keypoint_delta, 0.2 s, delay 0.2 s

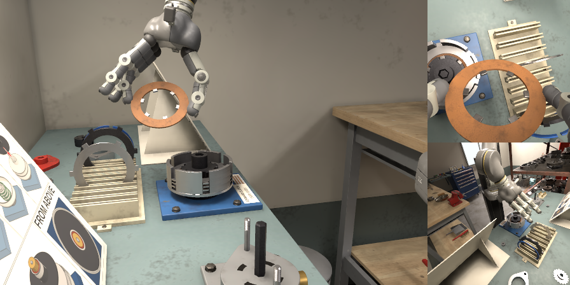R -109 132 746, -21 90 -38, -98 -18 10, 108, tips 0 -70 176, 30 99 175, 0 62 178, -30 99 175. Base. Camera 332, 0 29 96, 100 2 0

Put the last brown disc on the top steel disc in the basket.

R554531515482453431512472452t500512501i500500500m500483500r500500500 B500500500
